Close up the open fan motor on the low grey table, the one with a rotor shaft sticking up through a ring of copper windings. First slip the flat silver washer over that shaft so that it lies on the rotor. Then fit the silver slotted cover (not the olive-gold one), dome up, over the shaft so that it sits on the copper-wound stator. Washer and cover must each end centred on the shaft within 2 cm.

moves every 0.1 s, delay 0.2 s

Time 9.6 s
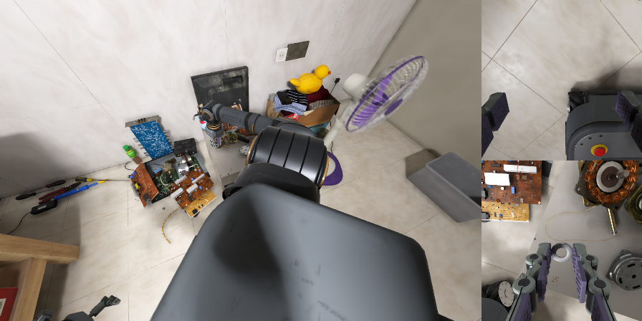C555 R468665395495600508572498569023e535594342 L395675217500600500539500592106e470625186

R495493548505522503500
R496494539504518503500
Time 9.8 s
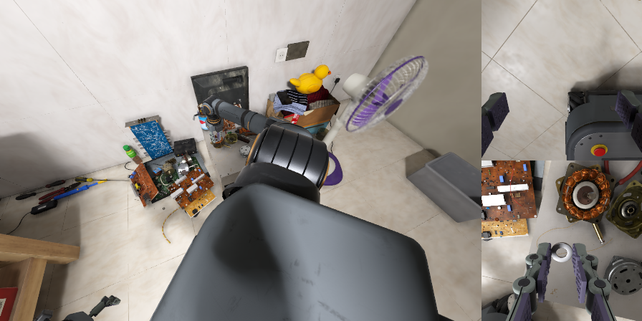C555 R467664404494599510581499558023e529594343 L395675217500600500539500592106e470625186

R497496525503512502500
hold
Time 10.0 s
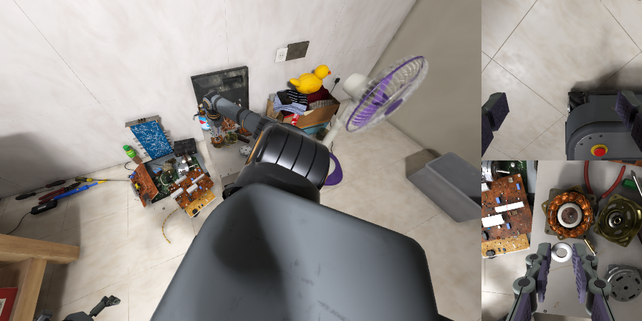C554 R465661414494599513588499548023e522592346 L396673218500600500538500593106e471623188

hold
hold
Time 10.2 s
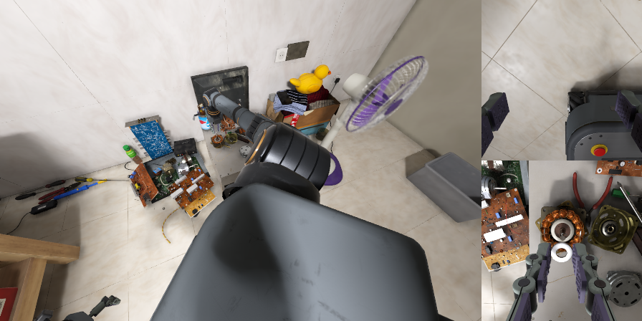C554 R465660419493599515591500541023e518592346 L396673218500600500538500593106e471623188

hold
R500499500501500500500
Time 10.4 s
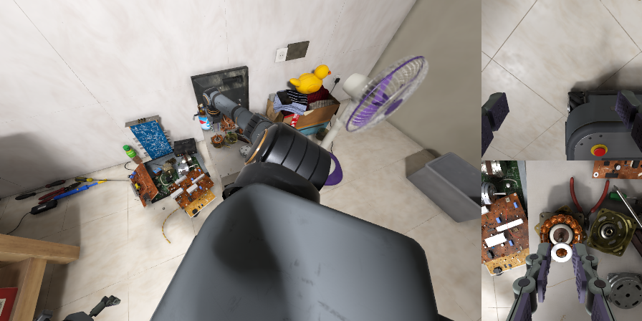C554 R465660420493599515592500539023e517592347 L396673218500600500538500593106e471623188

hold
R500500499
R500506499
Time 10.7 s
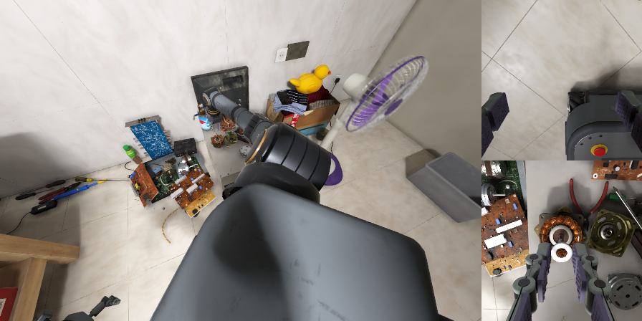C554 R465660420493598516592500539023e517592346 L396673218500600500538500593106e471623188

R500514499
R500522499
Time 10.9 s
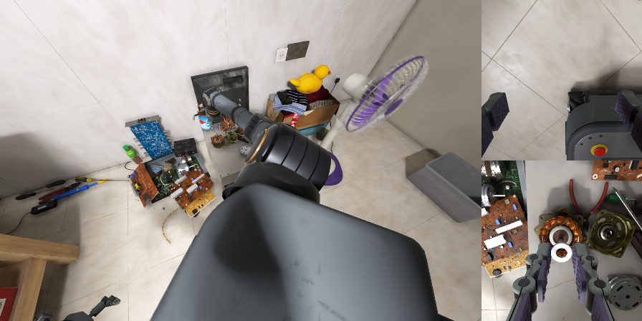C554 R465660420493598516592500539023e517592346 L396673218500600500538500593106e471623188

R500526499
R500527499
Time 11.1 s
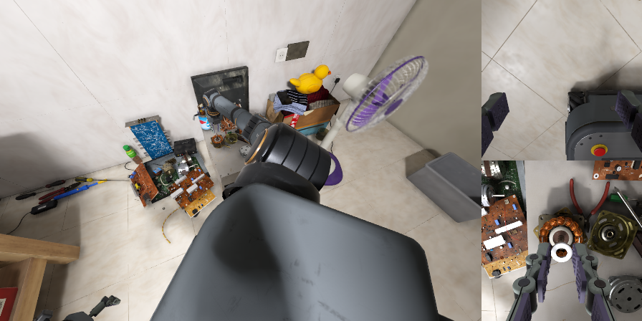C555 R466665419493598516592500538023e516594344 L395675217500600500539500592106e470625186

R500527499
R501523499
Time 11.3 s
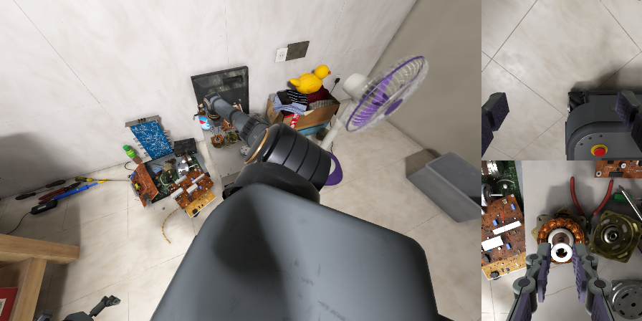C554 R464667420493598516592500539023e514593345 L396673218500600500538500593106e471623188

R500518499
R500511499
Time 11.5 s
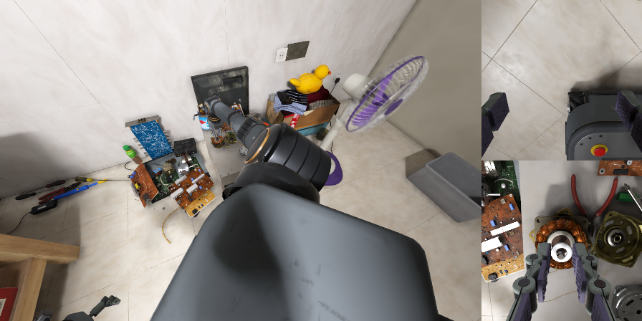C554 R464672420493598516592500539023e511594345 L396673218500600500538500593106e471623188

R500505499
hold
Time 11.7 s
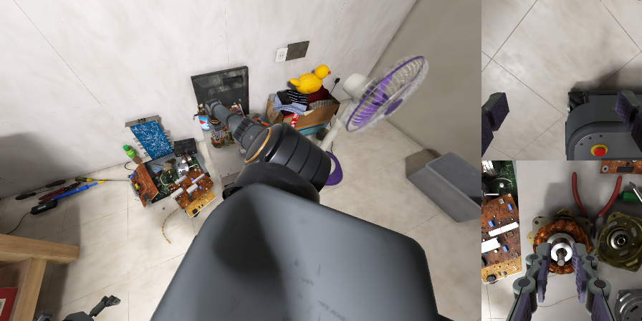C554 R465675420493598516592500539023e508594344 L396673218500600500538500593106e471623188

hold
hold
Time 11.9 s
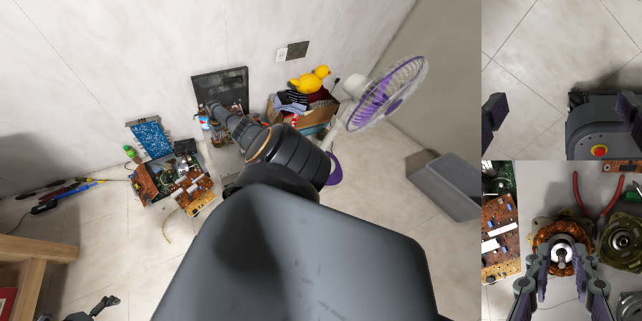C554 R464676420493598516592500539023e507594344 L396673218500600500538500593106e471623188

R501498499500500500508
hold
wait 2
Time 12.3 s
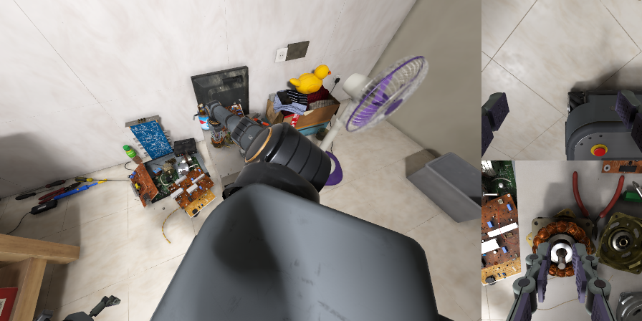C554 R464676420493598516592500539023e507594344 L396673218500600500538500593106e471623188

hold
hold
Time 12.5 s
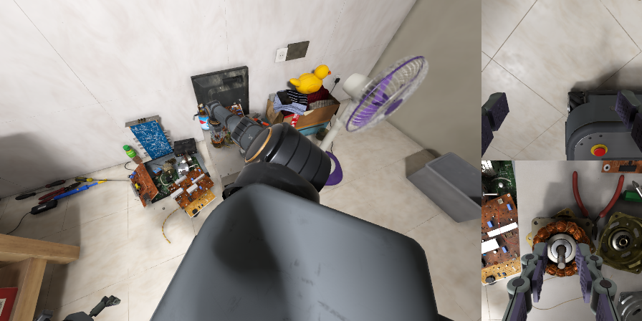C554 R464676420493598516592500539031e507594344 L396673218500600500538500593106e471623188

R500488499500500500540
R502476499500500500540
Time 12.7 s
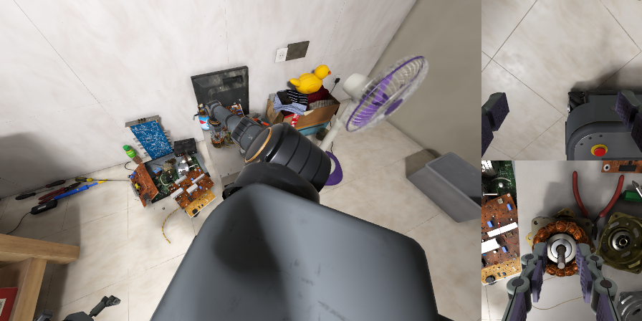C554 R464676420493598516592500539031e507594344 L396673218500600500538500593106e471623188

R510462497501500500540
R522457492501500500540
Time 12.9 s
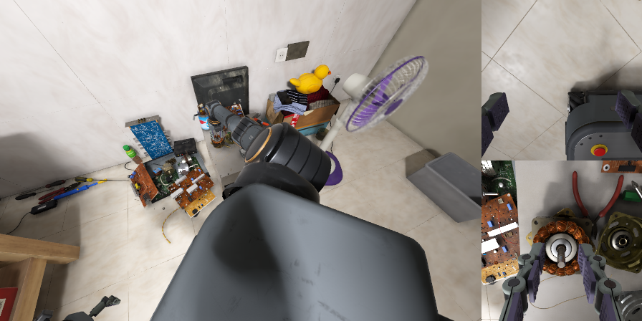C554 R465675420493598516592500539042e507594344 L396673218500600500538500593106e471623188

R539466486501500500529
R552480480
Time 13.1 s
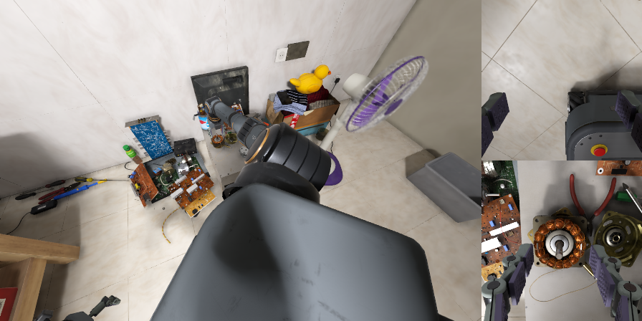C554 R466669420493598517592499539068e512594345 L396673218500600500538500593106e471623188

R560498476500500501500
R561510474500500501500
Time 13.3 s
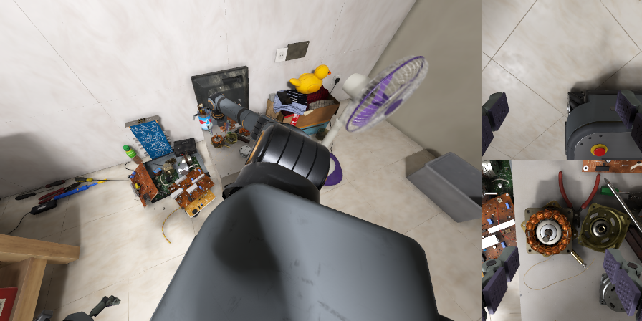C554 R472663419494598518592499538090e523592346 L396673218500600500538500593106e471623188

R559522474
R556530475500499501500
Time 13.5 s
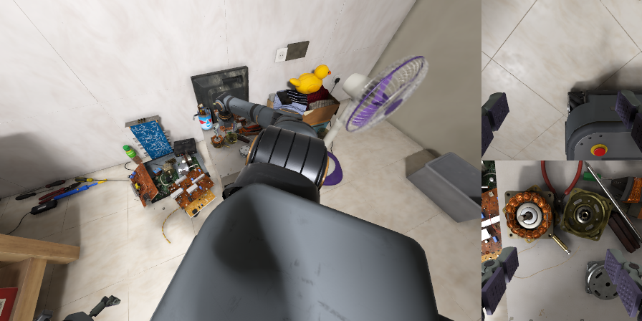C555 R482665414493598519593499537090e536588345 L395675217500600500538500592106e469625186

R553536477
R549538480500500501500
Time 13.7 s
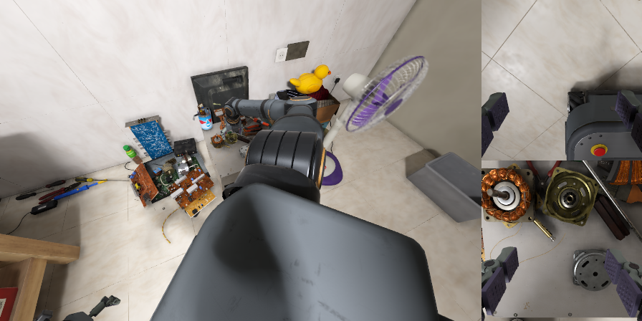C555 R491669410493598520593499538090e545579347 L395675217500600500538500592106e469625186

R541533484
R532526488
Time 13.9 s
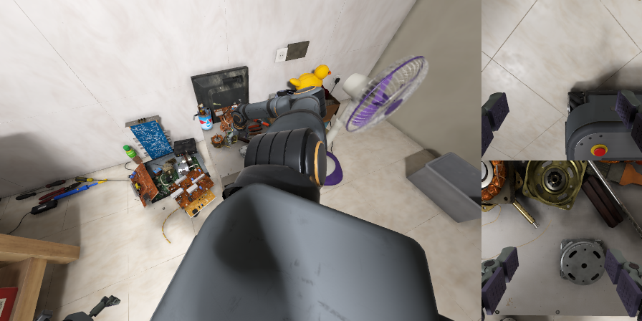C555 R499675407492598520592499538090e549572348 L395675217500600500538500592106e469625186

R520516492
hold
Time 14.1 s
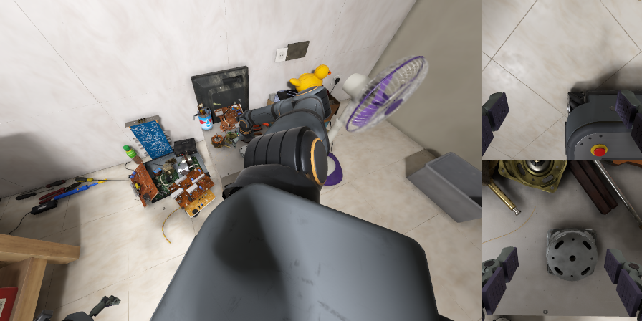C555 R506680404492598520593500538090e551572347 L395675217500600500539500592106e469625186

R504502498501500500500
hold
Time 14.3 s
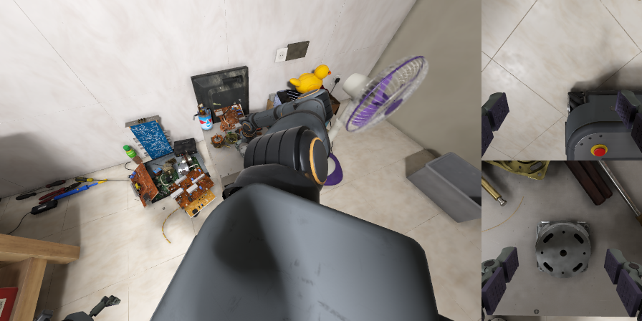C555 R509683403492598520593500538090e553573345 L395675217500600500539500592106e469625186

hold
hold
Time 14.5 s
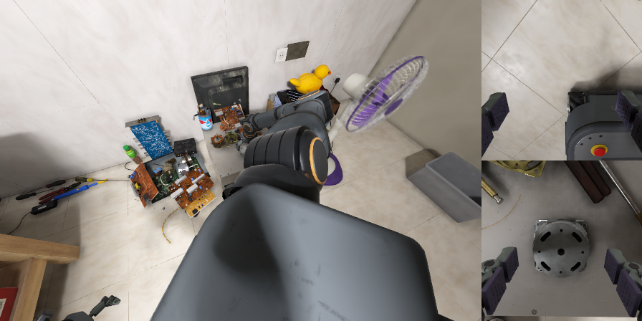C555 R509684403492598520593500538090e553574345 L395675217500600500539500592106e469625186

R500509499
R500520499
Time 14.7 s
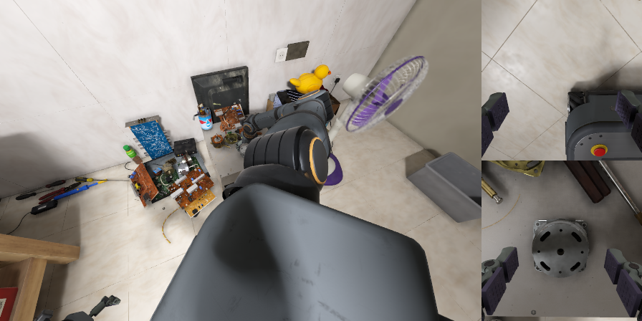C555 R509684403492598521593500538090e553574345 L395675217500600500539500592106e469625186

R500528498
R500528498
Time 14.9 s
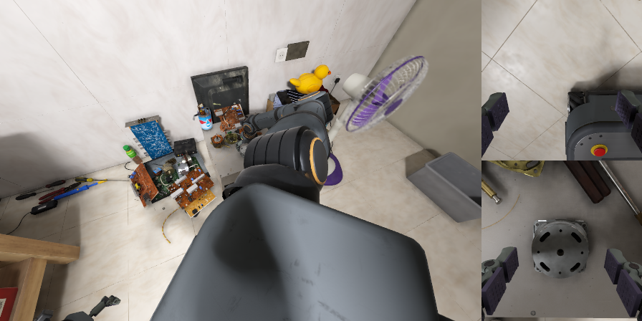C555 R509685403492598521593500538090e553574345 L395675217500600500539500592106e469625186

R499519498
hold
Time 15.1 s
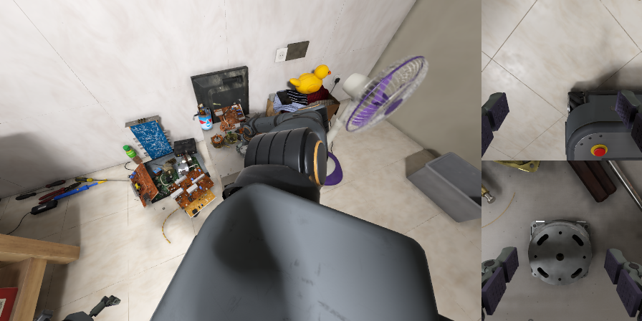C555 R509690403492598520593500538090e553582341 L395675217500600500538500592106e469625186

R500503499
hold
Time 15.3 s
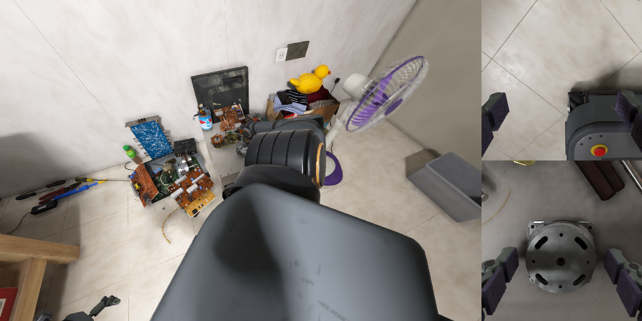C555 R509693403492598520593500538090e552588339 L395675217500600500538500592106e469625186

hold
hold
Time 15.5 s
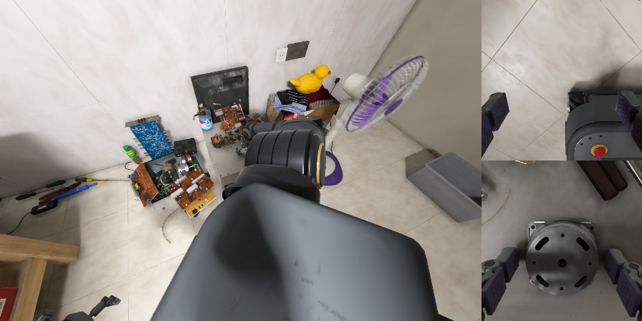C555 R509694403492598520593500538090e552589338 L395675217500600500538500592106e469625186

R500498500500500500460
R500498499500500500460
R500498499500500500460
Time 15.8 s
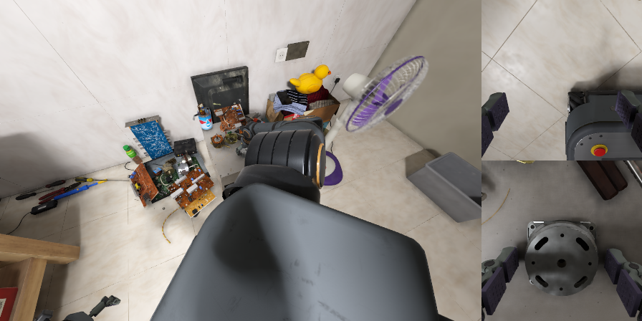C555 R509694403492598521593500538090e552589338 L395675217500600500538500592106e469625186

R500499499500500500460
R501499500500500500490
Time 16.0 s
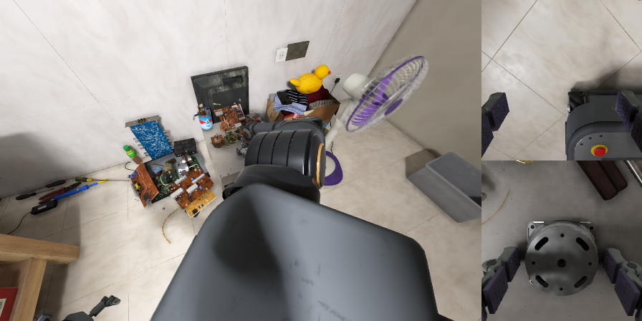C555 R509694403492598520593500538083e552589338 L395675217500600500539500592106e469625186

R501499500500500500490
R501499500500500500490
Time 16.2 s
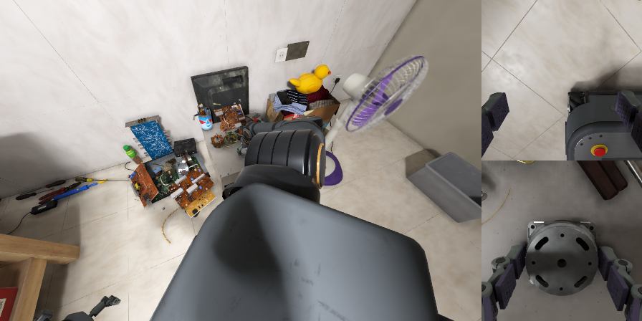C555 R509694403492598520593500538076e552589338 L395675217500600500539500592106e469625186

hold
hold
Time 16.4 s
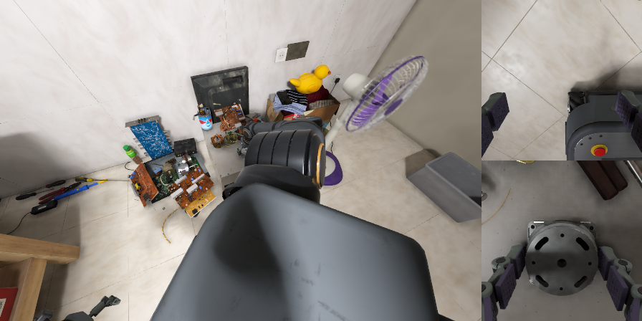C555 R509694403492598520593500538076e551589338 L395675217500600500539500592106e469625186

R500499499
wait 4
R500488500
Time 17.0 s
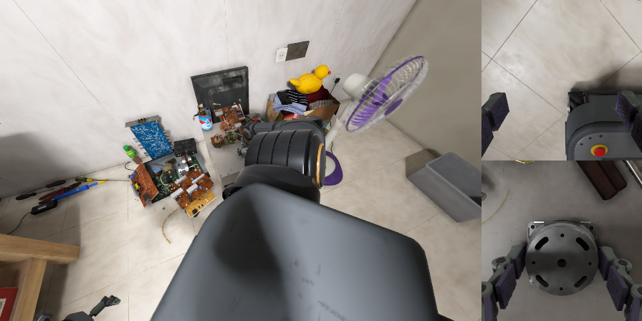C555 R509694403492598520593500538076e552589338 L395675217500600500539500592106e469625186

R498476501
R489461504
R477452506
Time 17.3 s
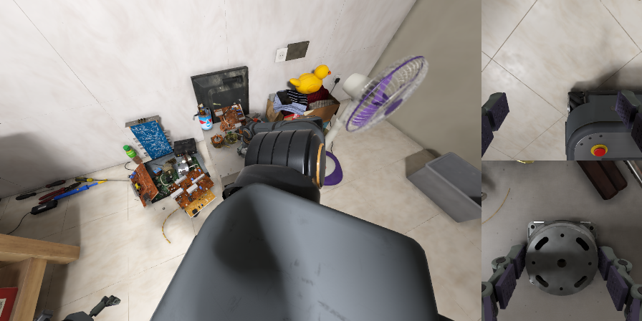C555 R509693403492598520593500538076e552588338 L395675217500600500539500592106e469625186

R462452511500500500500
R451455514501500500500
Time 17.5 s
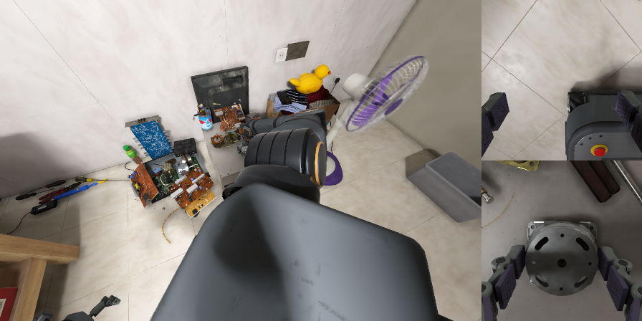C554 R508686405492597521592500538076e553580343 L396673218500600500538500593106e470623188

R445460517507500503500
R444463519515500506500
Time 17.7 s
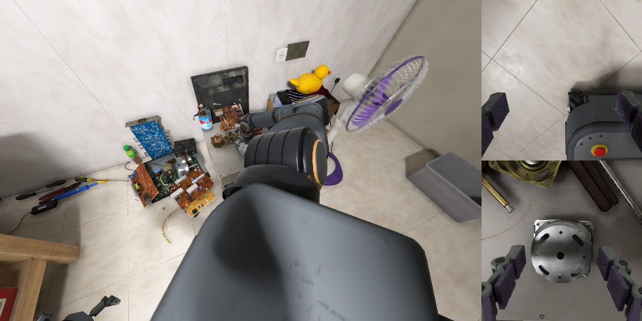C555 R504681405492597521593499538077e552575345 L395675217500600500538500592106e469625186

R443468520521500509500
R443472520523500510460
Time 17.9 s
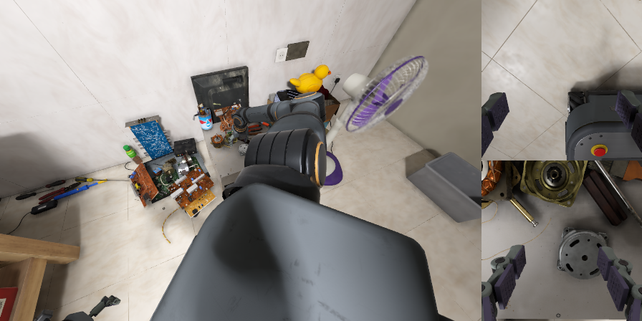C555 R496675407492597522593499538076e549576346 L395675217500600500539500592106e469625186

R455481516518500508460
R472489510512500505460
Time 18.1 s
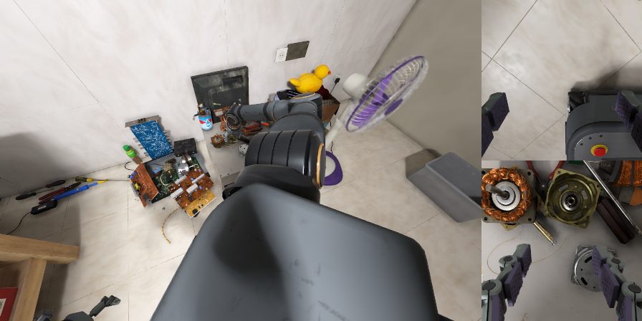C554 R486668412488594531592499538066e548575349 L396673218500600500538500593106e470623188

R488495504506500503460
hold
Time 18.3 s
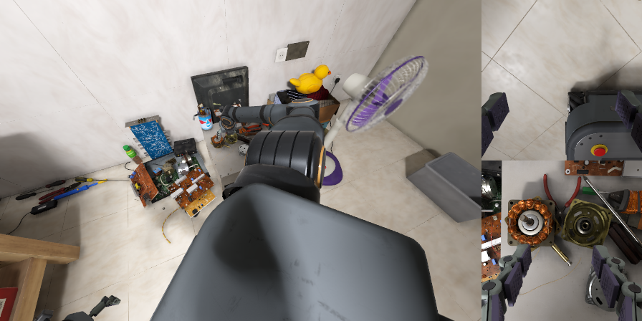C555 R479666413484590541593499537066e547581345 L395675217500600500539500592106e469625186

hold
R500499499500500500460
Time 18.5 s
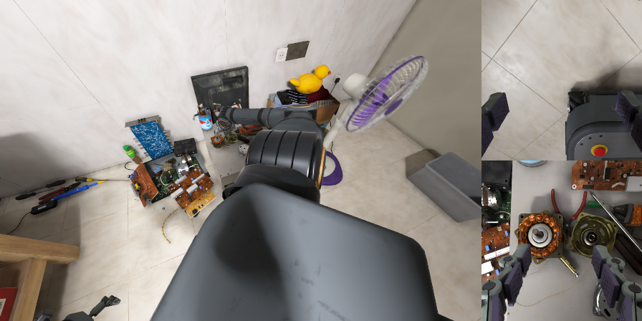C554 R475663416482587545592499538066e546581347 L396673218500600500538500593106e470623188

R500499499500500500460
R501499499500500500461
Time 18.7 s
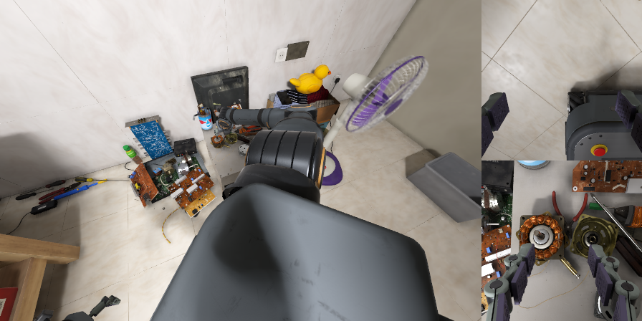C555 R476665414482587546593500537052e546583344 L395675217500600500538500592106e470625186

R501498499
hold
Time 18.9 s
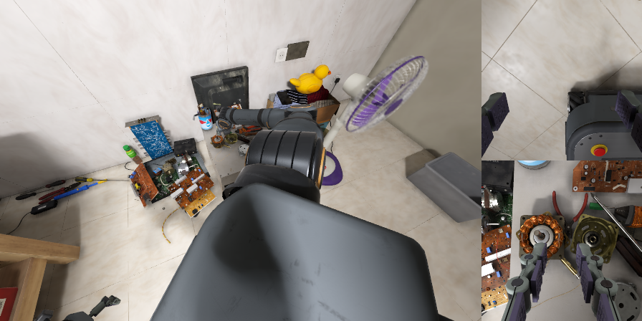C555 R475665414482587546593500537025e546584344 L395675217500600500538500592106e469625186

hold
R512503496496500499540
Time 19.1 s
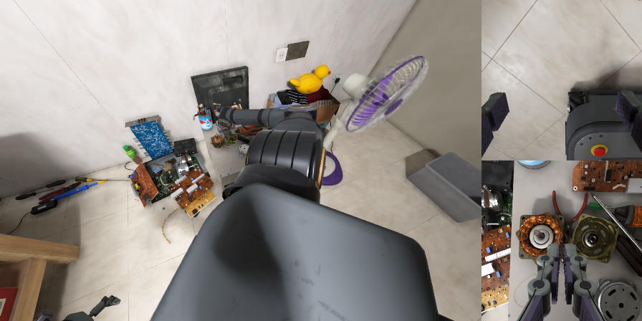C555 R476665414482587546593500537000e546584344 L395675217500600500539500592106e470625186

R525509492492500497540
R542517487486500494540
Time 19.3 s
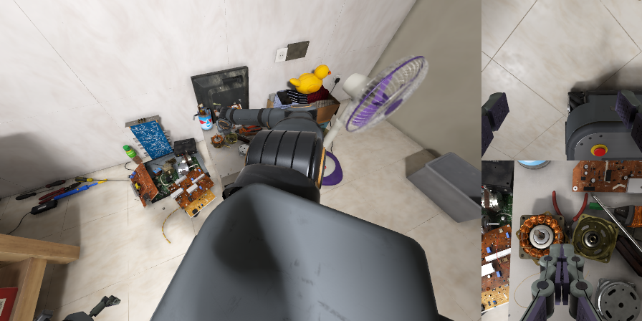C555 R476665414482587546593500537000e546583344 L395675217500600500539500592106e469625186

R554524483482500493540
R561530481481500492540
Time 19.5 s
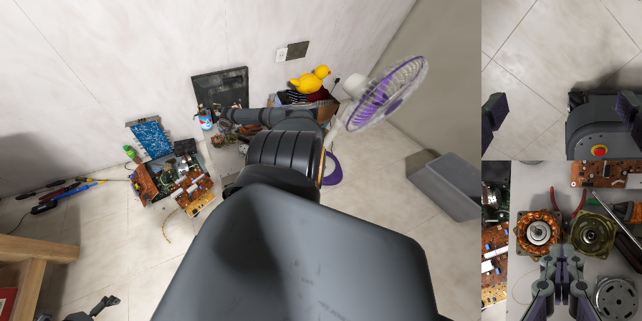C555 R478666413483589543593500537000e547581345 L395675217500600500539500592106e470625186

R561533482483500493540
R552531484488500495540
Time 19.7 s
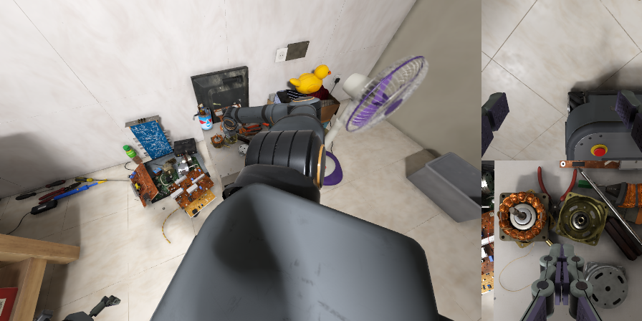C555 R485670411486592535593500537000e549578346 L395675217500600500539500592106e469625186

R540526488493500497540
R525517492497500499540
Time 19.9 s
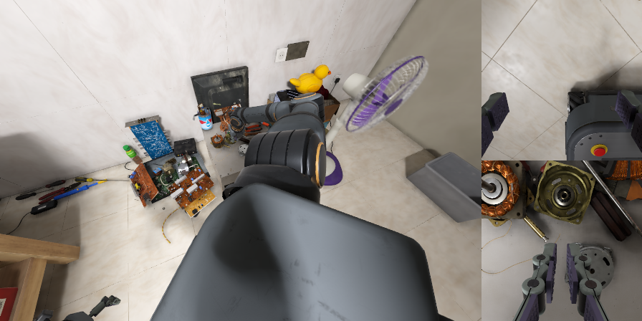C555 R495675408490596526593500538017e550576346 L395675217500600500538500592106e469625186

R513509496499500500540
R505502498500500500531
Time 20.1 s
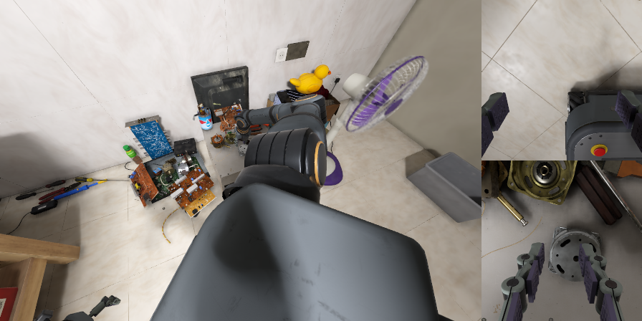C555 R502680406491597521593500538045e551577345 L395675217500600500538500592106e469625186

hold
hold
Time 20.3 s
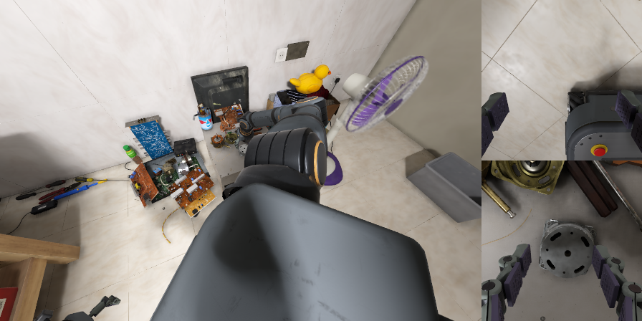C555 R505682406492598520593500538073e552578344 L395675217500600500539500592106e469625186

hold
hold
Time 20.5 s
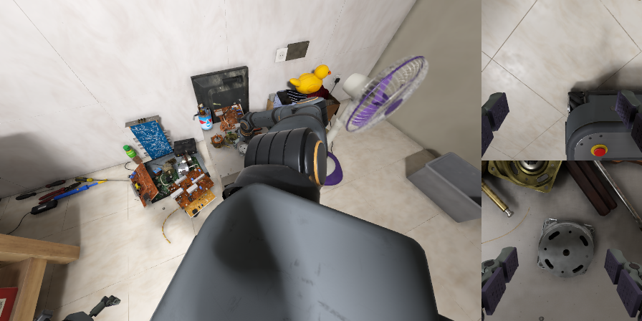C555 R505683406492598520593500538090e552578344 L395675217500600500539500592106e469625186

hold
hold
R499498500
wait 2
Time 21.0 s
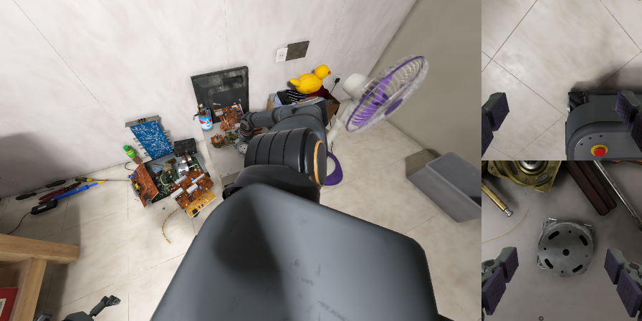C555 R505683406492598520593500538090e552578344 L395675217500600500539500592106e469625186

R500499499
hold
